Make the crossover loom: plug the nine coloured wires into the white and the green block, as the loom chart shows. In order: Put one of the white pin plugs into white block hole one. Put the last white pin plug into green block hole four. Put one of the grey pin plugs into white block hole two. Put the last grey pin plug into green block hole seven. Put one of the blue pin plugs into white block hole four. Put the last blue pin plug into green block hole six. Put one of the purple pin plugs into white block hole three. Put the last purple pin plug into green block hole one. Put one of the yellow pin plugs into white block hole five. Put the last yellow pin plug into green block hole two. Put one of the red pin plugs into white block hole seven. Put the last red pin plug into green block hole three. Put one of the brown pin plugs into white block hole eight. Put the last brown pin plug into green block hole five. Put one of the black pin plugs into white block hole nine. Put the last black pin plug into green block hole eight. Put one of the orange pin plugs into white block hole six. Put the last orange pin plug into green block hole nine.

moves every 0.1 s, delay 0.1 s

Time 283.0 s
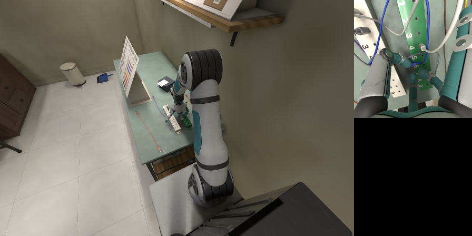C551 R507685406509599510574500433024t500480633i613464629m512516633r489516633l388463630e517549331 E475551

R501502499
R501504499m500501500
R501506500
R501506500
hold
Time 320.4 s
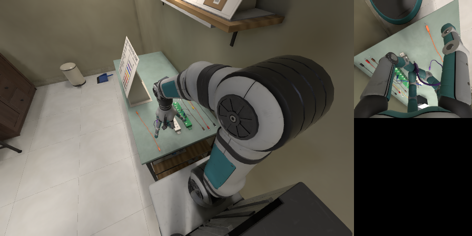C551 R487643354501600502443499582002t500491631i590470645m506512633r496504628l405469643e531529275 E475551

R498465486
R498466486
R498467487
R498472489
R499479492
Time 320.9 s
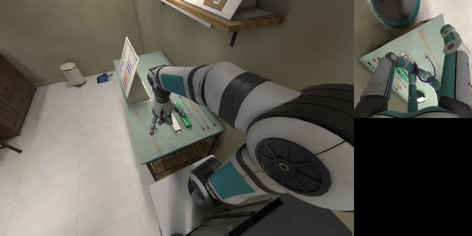C551 R485624346500600501443499582002t500491631i589471645m506512633r496504628l405469643e539531264 E475551

R500489496
R501497499
hold
hold
hold
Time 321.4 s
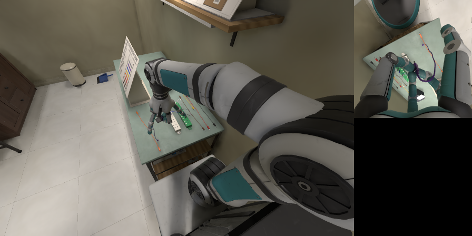C551 R485620345500600501443499582002t500491631i589471645m506512633r496504628l405469643e540531263 E475551

hold
hold
R500500502
hold
hold
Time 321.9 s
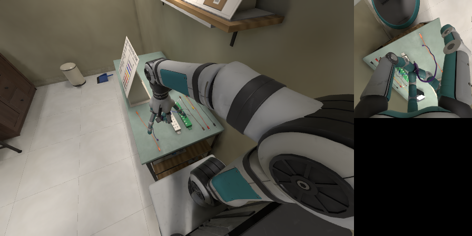C551 R485620345500600500443499582002t500491631i589471645m506512633r496504628l405469643e539531263 E475551

hold
hold
hold
hold
R508499507500501500500
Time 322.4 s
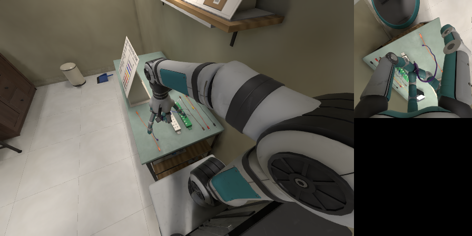C551 R485620345500600500443499582002t500491631i589471645m506512633r496504628l405469643e539531263 E475551

R516498514500502500500
R518497517499503500500
R517497517
R515498519500502500500
R511499523500503500500
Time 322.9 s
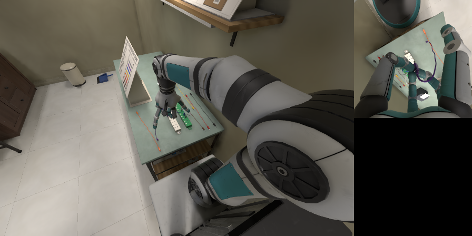C551 R492619353499600499446500584002t500491631i589471645m506512633r496504628l405469643e535530266 E475551

R503501529500503499500
R496502533501504499500
R491503534501504500500
R488504534500503500500
R487504534500503500500
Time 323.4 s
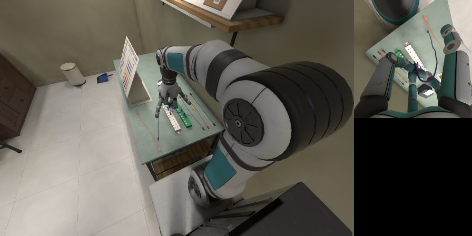C551 R491620370500600499452501588002t500491631i589471645m506512633r496504628l405469643e528530283 E475551

R487504535501504500500
R487506535501504500500
R487507535501504501500
R488506531501504501500
R491505525501504500500
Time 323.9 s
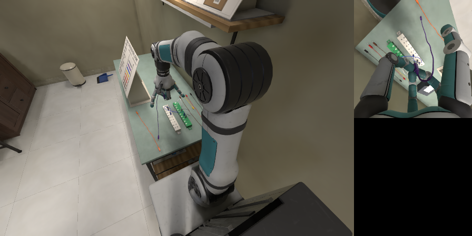C551 R483624389500600499459501591002t500491631i589471645m506512633r496504628l405469643e520533301 E475551

R493505520501504500500
R494505520501506501500
R493509527500511501500
R492514534500519500500
R494519535501529500500
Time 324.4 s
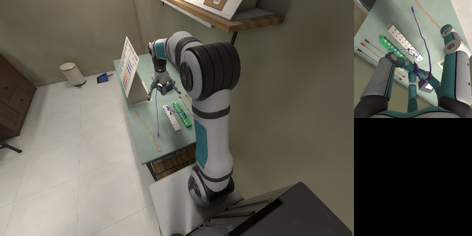C551 R478628404500600499474501597002t500491631i589471645m506512633r496504628l404469643e514540316 E475551

R498522530501538500500
R506525519500542501500
R513529508500544501500
R518531500501544501500
R520532495501543502500
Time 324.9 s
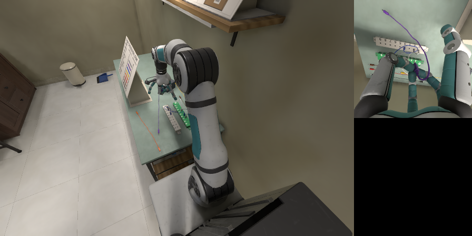C551 R480643415499600499548501588002t500491631i589471645m506512633r496504628l404468643e513546325 E475551

R518533494501537502500
R514534495501529501500
R509534497501519501500
R505533498500510501500
R503531498500504500500
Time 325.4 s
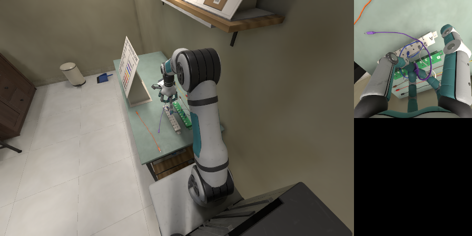C551 R487662413497600501587502549002t500491631i589471645m506512633r496504628l404468643e514548329 E475551

R502530499
R501526499
R501521499
R501511499
hold
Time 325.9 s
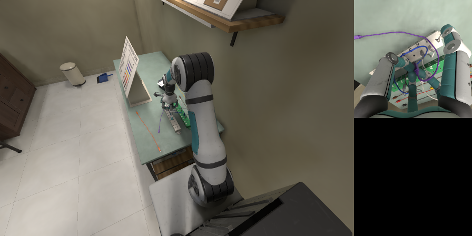C551 R487677413497600501588502548002t500491631i589471645m506512633r496504628l404468643e513553334 E475551

hold
hold
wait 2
R500498499
hold
hold
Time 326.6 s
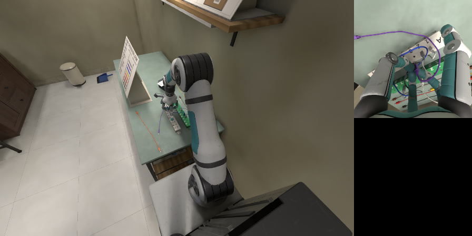C551 R487677413497600501588502548002t500491631i589471645m506512633r496504628l404468643e513553334 E475551

hold
hold
R500504499502503497500
R499509499503505495500
R498510499503505495500
R499508498503504496500
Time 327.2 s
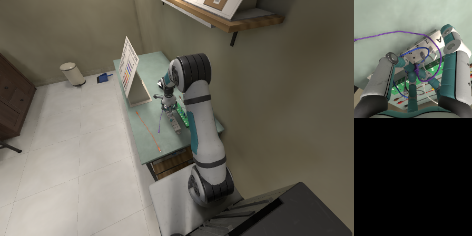C551 R487680413503600505591496542002t500491631i589471645m506512633r496504627l404468643e511554335 E475551

R500504498
R501501499
hold
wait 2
R500502499500502500500
R499504500500504500500
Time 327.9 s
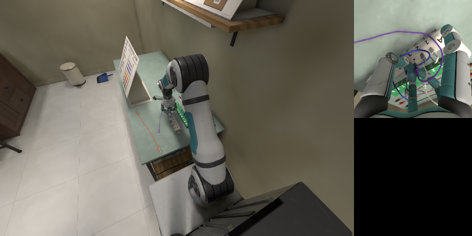C551 R487681413505600506591493540002t500491631i589471645m506512633r496504627l404468643e510554335 E475551

R501505500
R503504499
R503504498
R502504498
R502505498
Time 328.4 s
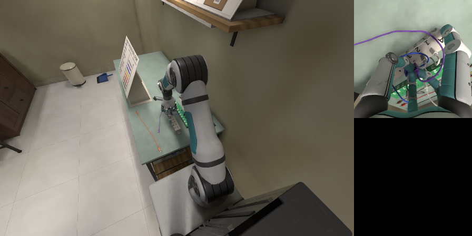C551 R487683413505600506592493538002t500491631i589471645m506512633r496504627l404468643e510555336 E475551

R502507498
hold
R501504498
hold
hold
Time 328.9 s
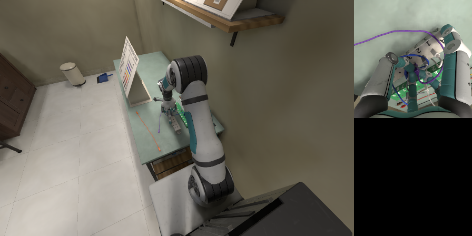C551 R487685413505600506592493538002t500491630i589471645m505512633r496504627l404468643e509556336 E475551

R502504498
R501505498
R501505498
hold
hold
R502506498
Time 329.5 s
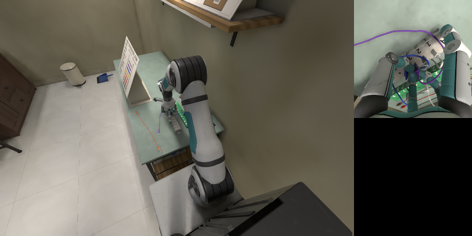C551 R487685413505600506592493538002t500491630i589471645m505512633r496504627l404468643e509556337 E475551

R502508498
hold
hold
hold
Rm496490493r502499500l497500498
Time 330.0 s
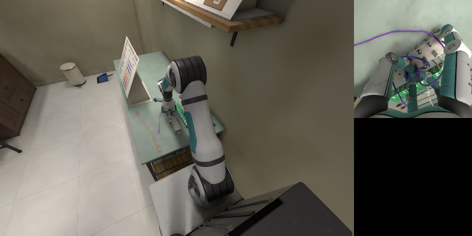C551 R487686413505600507592493538002t500492630i590471645m505513633r496504627l404468643e509556337 E475551

Rt500504498i505498498m498492495r500501501l494498496
Rt500497501i507497496m501497498r497506504l486496490
Rt500492503i516495490m504501500r495509506l488496491
Rt500491503i518494488m505502500r494510506l493498495
Rt500492504i515495489m505501500r493510506l496499497
Rt500493504m505501500r493509506l496499496
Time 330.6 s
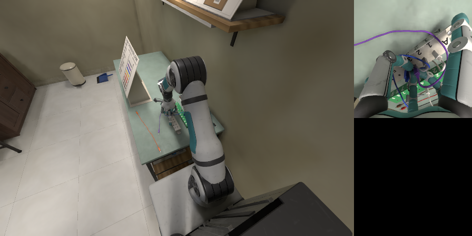C551 R487687413505600506592493538012t500485631i610464632m508514632r494510629l392465634e509557337 E475551

Rt500494504r492508506l495498495
R501500499m504500501r492507506l496499496
R501496500499500501500m504500502r491507506l494498494
R500490501498500502500r491506506l496499496
R501487502497500502500t500500499
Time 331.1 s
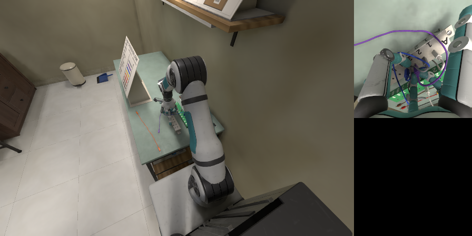C551 R487685413504600504593495538021t500480634i613463629m510514632r490516633l391465632e510556337 E475551

R501486503497500503500t500501499m503499501r493504504l496499496
R501486503498500503500t500503498m499499499r500499499l497499497
R501488502498500502500t500504498i497501502m497499499r504496497l499499499
R500493501i496501504m497499498r505495496l501500500
R500497500t500501500i501500499m499500500r502498498l496499496
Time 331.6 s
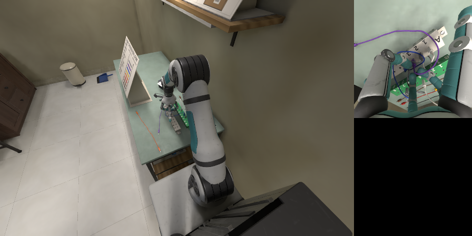C551 R486679414500600500593500538018t500484632i610464631m510513632r489515633l392465634e511555336 E475551

Rt500499501r501499500l496499496
Rt500500501m500500501l494498494
Rt500504500m497497500r503497500
Rt500505500m497496500r503496500
Rt500505500m497496500r503496500
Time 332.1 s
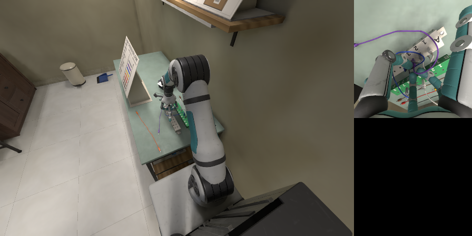C551 R486679414500600500593500538012t500487632i613464629m508511633r491512633l392465633e511555336 E475551

Rt500505500m497496500r503496500
Rt500505500m497496500r503496500
Rt500505500m497496500r504496500
Rt500505500m496495501r504495500
Rt500505500m495495501r505494501
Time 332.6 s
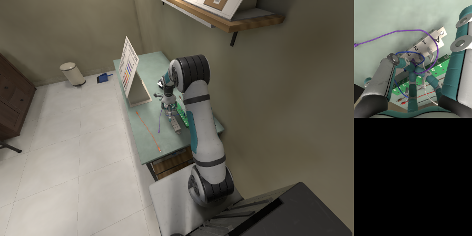C551 R486679414500600500593500538001t500493633i613464629m506507635r493507635l392465633e511555336 E475551

Rt500501499m494494499r506494499
R501501499m497498497r507494497
Rt500505496i499500501m495497496r505497496l496499496
Ri495501504r504498496l498499499
Ri494502505m495497497l499500500
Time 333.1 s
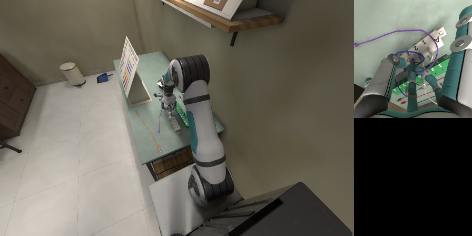C551 R486679414500600500593500538000t500493635i611464631m506505636r495504636l392465633e511555336 E475551

Ri494502505l501500501
Ri494502504
Ri495502504
Rt500506495i497501502m494495496r505496495
R501503499t500512490m491491491r508492490
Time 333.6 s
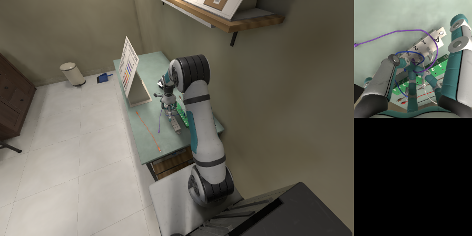C551 R486679414500600500593500538000t500493634i603467637m506505636r495504636l392465634e511555336 E475551

R501506499t500518484i497501502m488486485r512486485l502501502
R501509499t500521479i495502504m485483480r514483480l504502503
R501511498i494502504l506502504
R501513498i493502504l505502504
R501514498i494502503l506502504
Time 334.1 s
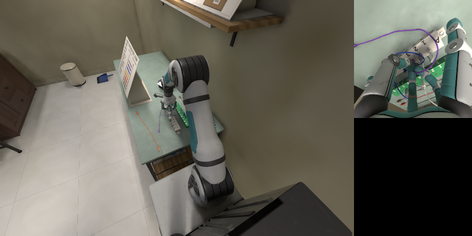C551 R486680415500600501593500538000t500493634i596469641m506505635r495504636l398467638e511556338 E475551

R501512499i494502503l506502504
Ri495501502l503501502
Rl503501502
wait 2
R502514499
R502515499
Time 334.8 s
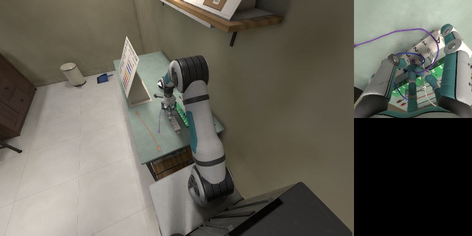C551 R486680415500600501593500538000t500493634i589471644m506505635r495504636l404469643e511556338 E475551

R501516499
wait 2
R502513499t500518484i502500500m488486485r512487485l499499499
R502510499t500501500i509497495m499502500r500503500l492497494
R502507499t500477511i517495490m514522510r485524510l487496490
R502504499t500465513i516495489m518527512r480530512
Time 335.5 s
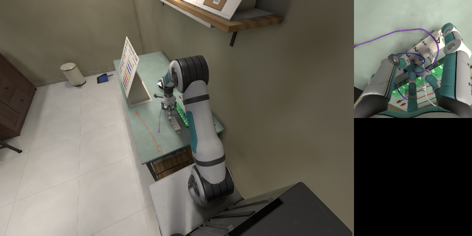C551 R486681415500600501593500538000t500493634i595469642m506507635r494506635l400467640e511556338 E475551

R501498499t500468509i512496491m520529510r480528509l489497491
R501492499t500483502i509497493m511516503r488517503
R501493498t500494500m505507500r495506500
R501495499m501501500r499501500
R501496500t500498500
